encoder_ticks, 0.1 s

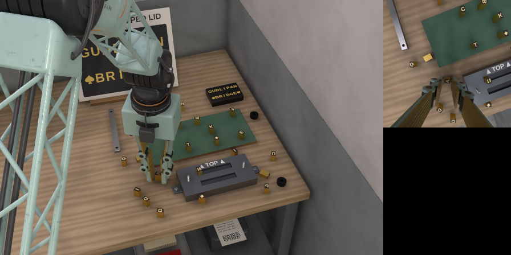R joints -21 35 111 0 35 -4, 692 248 34, 0 0 -100, 42 -91 0, 25. Torso joints 17. Base. Camera 30 -366 1077, 57 43 -70, 59 -81 -1
1814,2441,3312,2047,2441,2000,25,17,0,0,2048

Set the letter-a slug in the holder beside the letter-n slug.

1814,2434,3310,2047,2449,2001,30,17,0,0,2048
